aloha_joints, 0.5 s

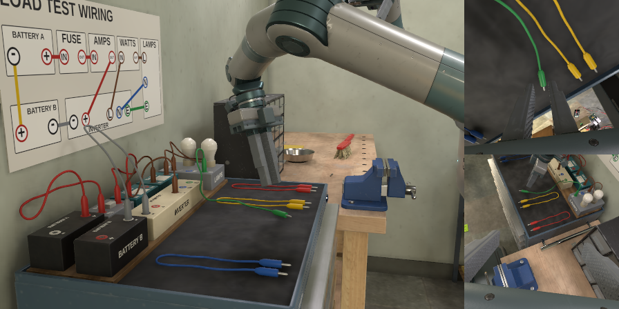R joints 117 66 -47 108 -49 105 -171, 391 -316 428, 33 55 -76, 86 -51 0, 128. L joints 117 17 -117 92 -54 90 31, 549 103 80, -28 18 -94, -52 -85 -1, 21. Torso joints 678. Base. Camera 362 1097 344, 26 -94 -20, -96 -27 -1
[2.047, 0.304, -2.039, 1.601, -0.934, 1.562, 0.542, 0.17, 2.035, 1.155, -0.812, 1.892, -0.851, 1.827, -2.983, 1.00, 0.678, 0.000, 0.000, 0.000]

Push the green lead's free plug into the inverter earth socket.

[1.990, 0.269, -2.075, 1.557, -0.875, 1.669, 0.522, 0.17, 2.035, 1.155, -0.811, 1.892, -0.850, 1.826, -2.983, 1.00, 0.678, 0.000, 0.000, 0.000]
